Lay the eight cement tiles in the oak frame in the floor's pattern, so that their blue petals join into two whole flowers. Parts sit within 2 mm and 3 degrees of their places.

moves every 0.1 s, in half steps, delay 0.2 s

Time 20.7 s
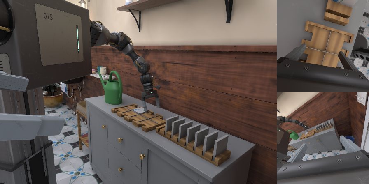C514 R465519304557534575571526434110e366520261 L526603530525592470423500437110e469490556

L539500422469502473500
L537502428469502473500
L535506435469502475500
L532508439469502475500
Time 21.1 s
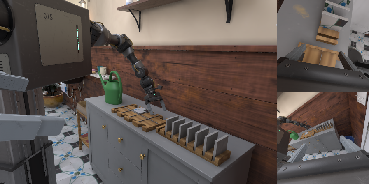C514 R465519304557534575571526434110e366520261 L535602513540577450422500437110e473496554

L526512447471504477500
L520514455473504479500e529566469
L517516465475502481500
L511518476481500485500
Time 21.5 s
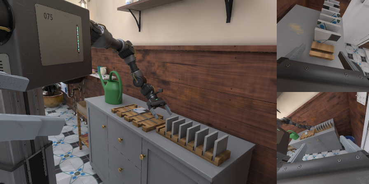C514 R465519304557534575571526434110e366520261 L541604501550557434421500439110e478508549

L505520486488500488500
L502518494492500494500
L500512498
hold
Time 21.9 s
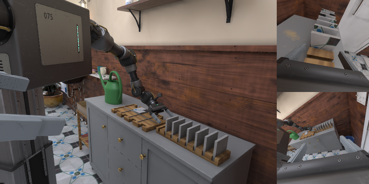C514 R465519304557534575571526434110e366520261 L543608496554543428420500440110e480519543

L500502498
hold
L500500500
hold
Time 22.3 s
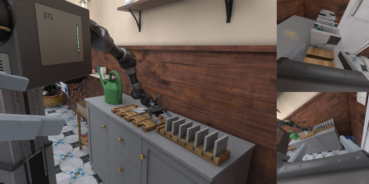C514 R465519304557534575571526434110e366520261 L543609496554542427420499440110e480521543

L504502498500500498500
L513510481500498498500
L521518469
L523518469
L519512479
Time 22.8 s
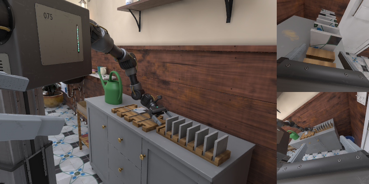C514 R464519304557534575571526434110e366520261 L545610493555542428421500439110e481523541

L510506490
hold
hold
hold
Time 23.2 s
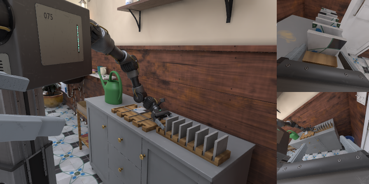C514 R465519304557534575571526434110e366520261 L548613489555542428421500439110e483525539

L500500500500498500460
L500500500500498500460
L500500500500500500460
hold
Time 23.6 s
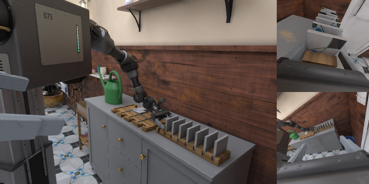C514 R465519304557534575571526434110e366520261 L548613489556542428421500438110e483525539

L500500500500500500460
L500500500500500500490
L500496500500500500490
L500486500500500500490
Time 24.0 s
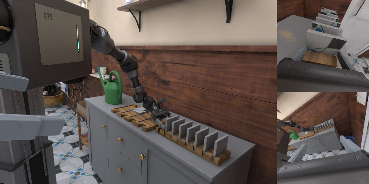C514 R465519304557534575571526434110e366520261 L548613490556542428421500439099e483525539

L500472500
L500460500
L498454502500500500500
L490460508506500504500
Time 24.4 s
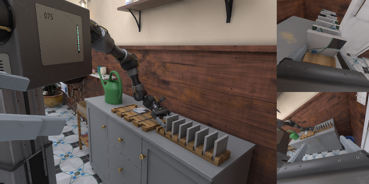C514 R465519304557534575571526434110e366520261 L548608490556542429421500438099e482520542

L483468519512500508500
L471476529516500511500
L460480542521500515500
L446484556525500519500
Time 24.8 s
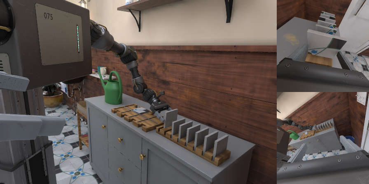C514 R465519304557534575571526434110e366520261 L545601493554551433421501438099e480508548

L437484567529500521500
L431488571529500523500
L429492573529500523500
L427496577531500523500
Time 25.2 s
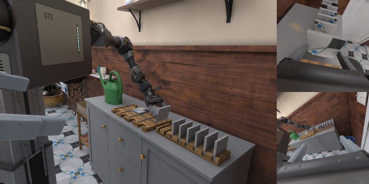C514 R465519304557534575571526434110e366520261 L532598507545571445421502438099e470494555

L425500579531500523500
L427502579529498521500
L425504579529498523500e462474511
L427506579531500523500
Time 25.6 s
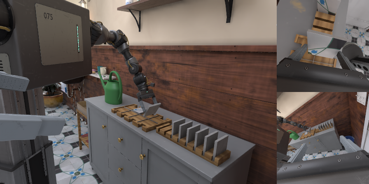C514 R465519304557534575571526434110e366520261 L516598523532588464421503438099e460484559

L431506575531500523500
L433508571531498523500
L440512564531498521500
L444514560531498523500
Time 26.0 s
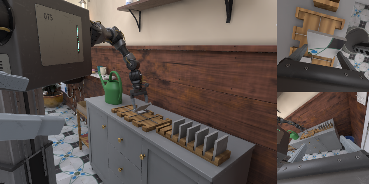C514 R464519304557534575571526434110e366520261 L501600540516598485421504439099e455480560

L450514554531500523500
L454516550531500523500
L460518544531498521500
L467520535529498521500
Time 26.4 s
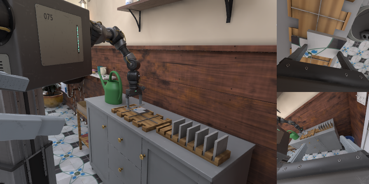C514 R465519304557534575571526434110e366520261 L489603552500600508421505439099e458481559

L473522529527498519500
L481524521523500517500
L487526515519500513500
L492526506512500510500
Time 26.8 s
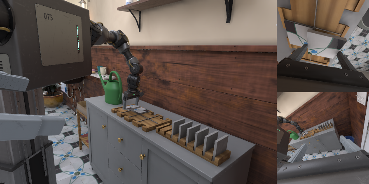C514 R465519304557534575571526434110e366520261 L483608558486595527420505440099e465488557

L496522502
L498514500502500502500
hold
L500500498
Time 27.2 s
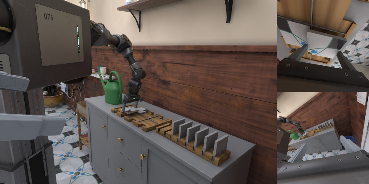C514 R465519304557534575571526434110e366520261 L482612559482593532420505440099e470494555

hold
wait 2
L500502500
L500506500500498498500
L500508500
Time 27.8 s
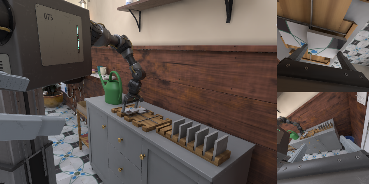C514 R465519304557534575571526434110e366520261 L482613559482593532420505440099e470494555

L500510498
L500510498
L498508500502500498500
L496504500
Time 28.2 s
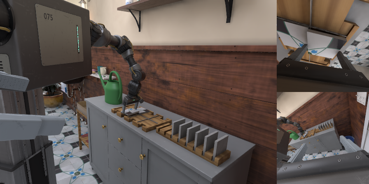C514 R465519304557534575571526434110e366520261 L482615559482593532421506439099e471496554

L492502498
L494504498502500502500
L498506500504500504500
L502506500506500506500
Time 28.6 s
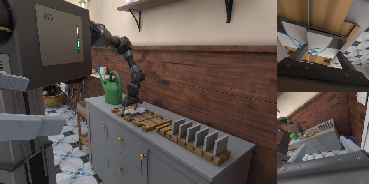C514 R464519304557534575571526434110e366520261 L481617559483593533421507439099e471497554

L504504498
hold
hold
L500500500
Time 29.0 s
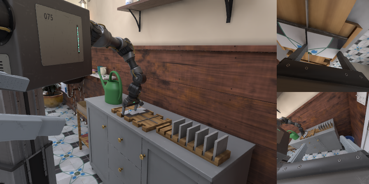C514 R465519304557534575571526434110e366520261 L482618559480591536420506440099e474499553

hold
L500502500500498500511
hold
hold
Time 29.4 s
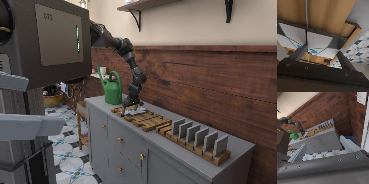C514 R465519304557534575571526434110e366520261 L482618559480591536421506439105e474499553

hold
L500498500
L504486496498500498500
L512472488494500494500
L521468477486500489500
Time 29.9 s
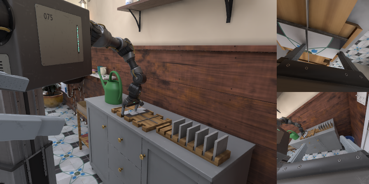C514 R465519304557534575571526434110e366520261 L482617559480591535421506439110e473499553

L529470469479500485500
L538472460473498481500
L550474450471496479500
L556478442469496477500
